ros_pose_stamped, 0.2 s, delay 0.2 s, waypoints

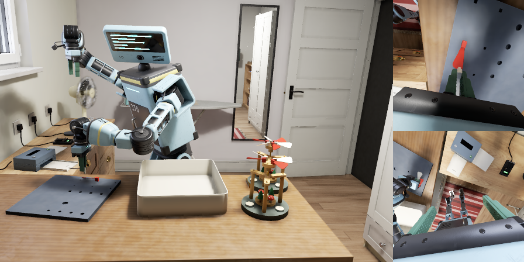R 412 -132 490, 0 0 -100, 0 -100 0, 110. L 483 185 78, 0 0 -100, 64 77 0, 10. Base. Camera 870 1632 666, -56 -78 -27, -82 58 3
right_pose: {position: {x: 0.4120, y: -0.1321, z: 0.4900}, orientation: {x: -1.000, y: -0.001, z: 0.001, w: 0.001}}
right_gripper: {position: 0.1100}
left_pose: {position: {x: 0.4825, y: 0.1852, z: 0.0783}, orientation: {x: 0.340, y: 0.941, z: 0.001, w: 0.001}}
left_gripper: {position: 0.0098}
base: {forward: 0.0000, left: 0.0000, turn_left: 0.000}

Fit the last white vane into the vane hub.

right_pose: {position: {x: 0.4118, y: -0.1318, z: 0.4901}, orientation: {x: -1.000, y: 0.000, z: 0.000, w: 0.000}}
left_pose: {position: {x: 0.4117, y: 0.2711, z: 0.1104}, orientation: {x: 0.269, y: 0.963, z: 0.001, w: 0.001}}
left_gripper: {position: 0.0000}
base: {forward: 0.0007, left: -0.0004, turn_left: 0.000}
